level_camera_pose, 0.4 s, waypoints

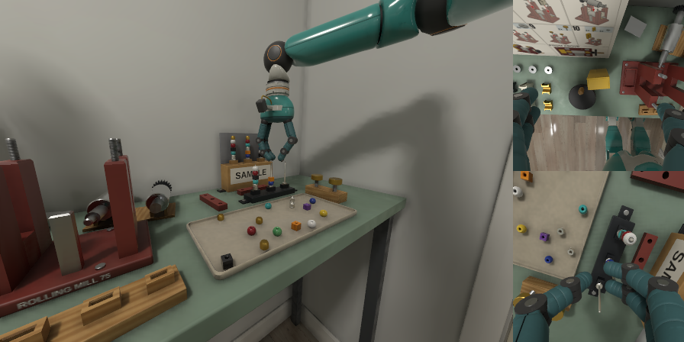R 52 42 460, -1 100 0, -84 0 54, 13, tips 0 -16 145, 12 14 146, -12 15 147. L -421 -135 124, 0 100 0, 83 0 56, 126, tips 0 75 145, 12 -74 147, -12 -74 147. Base. Head -34 10. Camera 944, 0 18 98, 100 0 0
R513511365499600500416500554013t500500500i500500500m500500500 L395466281500600500583500556126t500500500i500500500m500500500 B500500500 E500500

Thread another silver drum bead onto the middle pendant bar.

R520522349499600500433500575013t500500501
